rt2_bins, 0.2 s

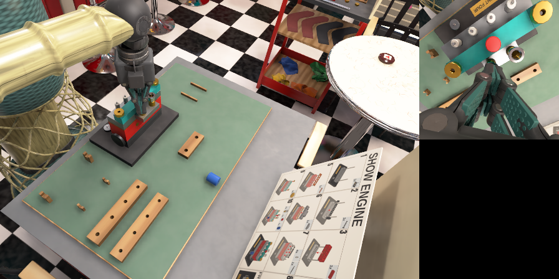R 587 60 195, 1 0 -100, 71 70 1, 0. Base. Camera 970 -283 724, -27 54 -80, 82 56 10

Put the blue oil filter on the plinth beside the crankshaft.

0 128 129 137 128 128 128 255 128 128 128
